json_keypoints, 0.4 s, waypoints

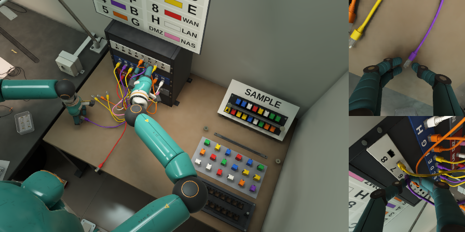R 672 -46 301, 89 38 -25, -42 45 -79, 13, tips 0 -6 145, 12 12 143, -12 35 147. L 474 184 17, 0 1 -100, -87 -49 0, 19, tips 0 19 145, 12 -18 146, -12 -18 147. Base. Camera 160 -395 1171, 40 17 -90, 46 -89 3
{"right": {"points": [564.9, -91.7, 331.1, 678.4, -52.9, 314.2, 664.7, -38.2, 288.0], "thumb": [0.0, -6.3, 144.9], "index": [11.5, 12.1, 143.0], "middle": [-11.5, 35.4, 147.0]}, "left": {"points": [475.0, 183.0, 136.6, 457.2, 174.6, 16.6, 491.6, 193.8, 16.6], "thumb": [0.0, 18.6, 145.2], "index": [11.5, -18.0, 146.5], "middle": [-11.5, -17.6, 146.5]}, "base": [0.0, 0.0, 0.000]}

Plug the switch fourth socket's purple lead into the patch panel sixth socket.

{"right": {"points": [563.3, -86.0, 322.0, 678.4, -53.0, 309.7, 672.2, -43.3, 293.4], "thumb": [0.0, 7.8, 138.1], "index": [11.5, -10.1, 131.2], "middle": [-11.5, 32.5, 147.0]}, "left": {"points": [475.2, 183.2, 133.9, 455.9, 174.5, 14.0, 491.9, 194.6, 13.8], "thumb": [0.0, 19.1, 145.3], "index": [11.5, -20.0, 148.5], "middle": [-11.5, -17.2, 146.1]}, "base": [0.1, 0.0, 0.000]}
